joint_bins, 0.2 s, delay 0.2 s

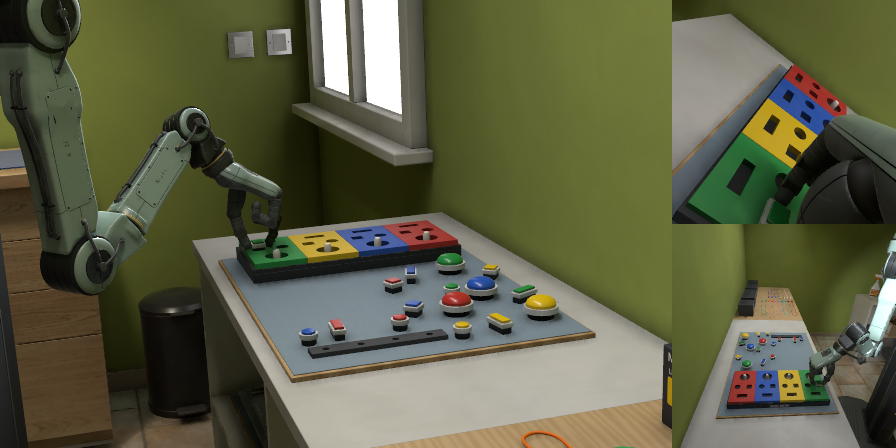R joints -61 0 129 -24 -99 32, 351 340 71, 0 0 -100, 95 31 0, 14, tips 19 31 149, 21 76 150, 9 54 76, -13 52 68. Torso joints 611. Base. Camera 678 -1611 572, -9 97 -24, 100 8 -5

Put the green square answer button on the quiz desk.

128 128 128 128 128 128 55 128 124 127 127 135 127 128 129 131 128 127 132 128 128 128 128
